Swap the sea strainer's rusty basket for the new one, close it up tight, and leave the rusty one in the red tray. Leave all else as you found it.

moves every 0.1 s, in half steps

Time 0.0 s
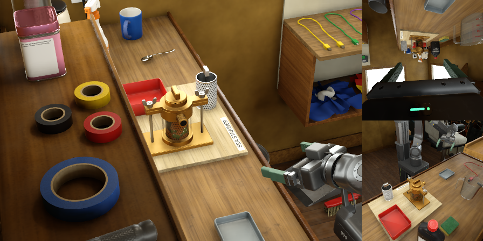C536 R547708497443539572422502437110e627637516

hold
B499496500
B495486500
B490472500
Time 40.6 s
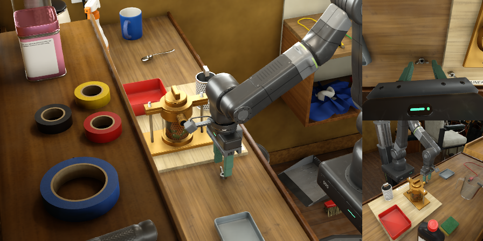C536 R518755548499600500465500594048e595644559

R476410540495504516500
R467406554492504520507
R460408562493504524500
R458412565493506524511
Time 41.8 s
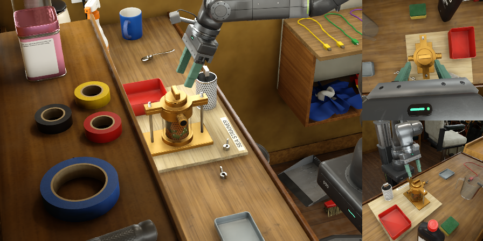C536 R494711584461591489473500596062e606640572

R494506506501500502500
R500502500
hold
hold
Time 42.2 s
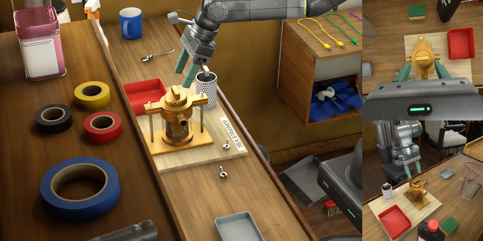C536 R493712584461591489473500596062e606640572

hold
hold
R496512497
R489526497
R484536495
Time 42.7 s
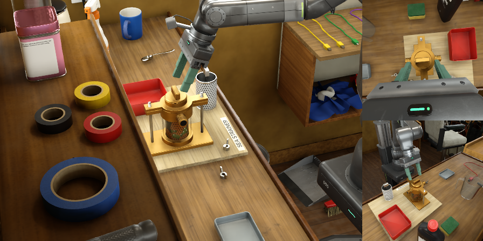C536 R491716584461591489473500596062e604640572

R486538494
R488532495
R492520498
R497510499
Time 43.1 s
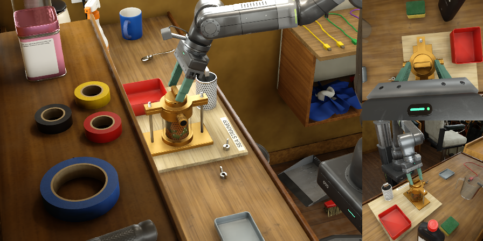C536 R488722583461591489473500596062e599641572

hold
hold
R502498499500500500460
R502498499500500500460
R502498499500500500460
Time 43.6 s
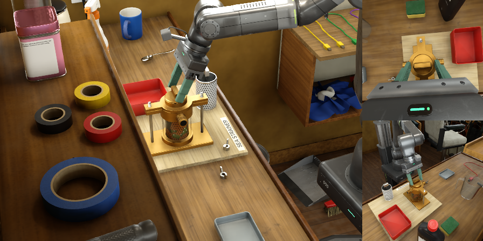C536 R488723583461591489473500596061e599641572

hold
R502498499500500500460
R502498499500500500490
R502498499500500500490
R502498499500500500490
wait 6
R502484499
R502470499
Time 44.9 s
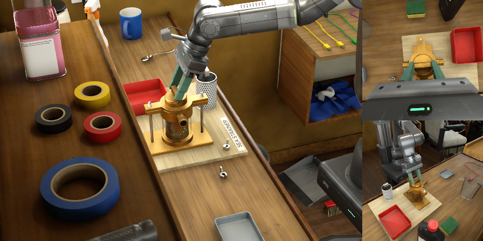C536 R488722583461591489473500596044e599641572

R504458498
R504454495
R503450480
R503456460
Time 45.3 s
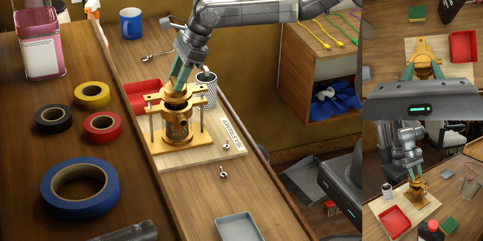C536 R488713581461592489473500596044e601641572

R501476429
R499500405
R500528394
R501548395
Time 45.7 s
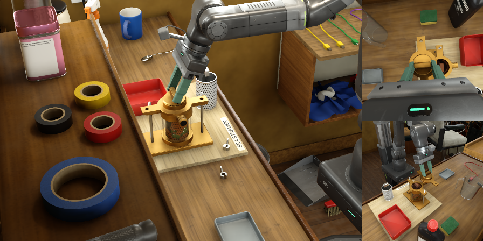C536 R488714562461591489473500596044e602641567

R501564404
R501576416
R502590431
R502596444
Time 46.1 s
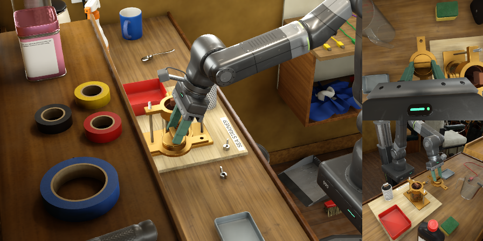C536 R487731544461591489473500596044e596643561

R503594462
R501588477
R502572490
R504556498
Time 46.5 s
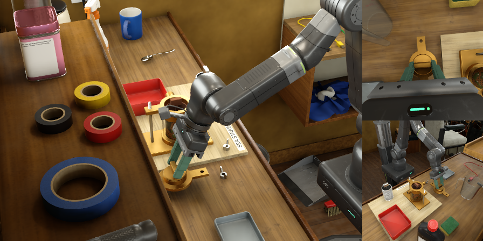C536 R487751537461591489473500596044e587647556

R504534500
R503516501
R503504501
hold
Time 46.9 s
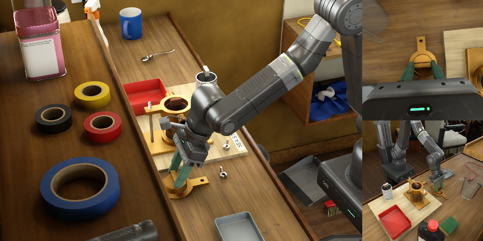C536 R487757537461591489473500596044e584648555

hold
R503500501500500500518
hold
hold
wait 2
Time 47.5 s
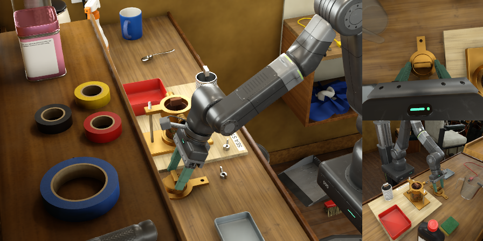C536 R487757537461591489473500596062e584648555

hold
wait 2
R508482502
R514462506500500500497
R515442510
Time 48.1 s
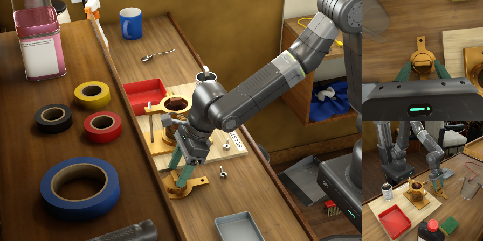C536 R489753538461591489473500596062e587647556

R510430515
R510416531500500500494
R509408552500500500486
R511410571
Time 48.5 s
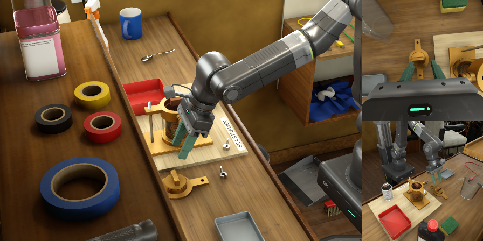C536 R491736544461591489473500596045e597643561

R510418583500500500493
R511430594
R510444599500500500494
R507458598
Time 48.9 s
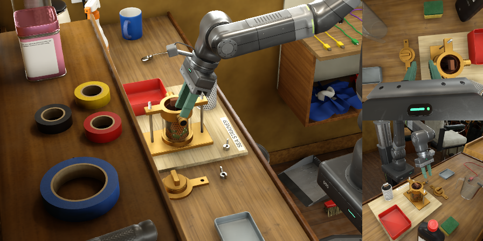C536 R493720564461591488473500596032e605640568

R506472592
R503488578
R501500561
R500512538
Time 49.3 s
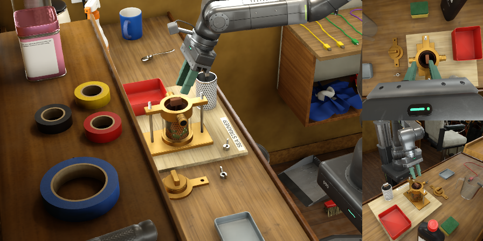C536 R493717582461591488473501596032e605640572

R499516519
R498512505
hold
hold
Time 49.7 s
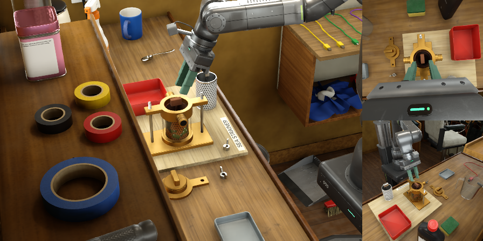C536 R492720584461591489473500596032e603640573

hold
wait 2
R496512497
R491526496501502502500
R486534496
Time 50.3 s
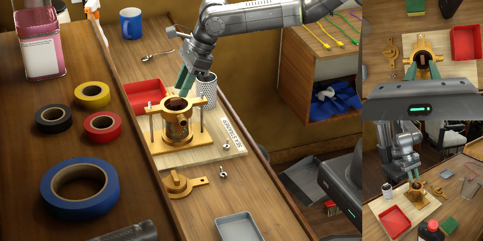C536 R491723584460591489473500596032e601641572

R488536495500502500500
R491532496
R494522497
R497508499
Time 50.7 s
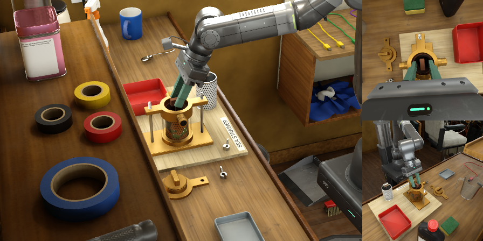C536 R489730583461591489474500597032e597642572

hold
R502498499
R502498499500500500468
hold
hold
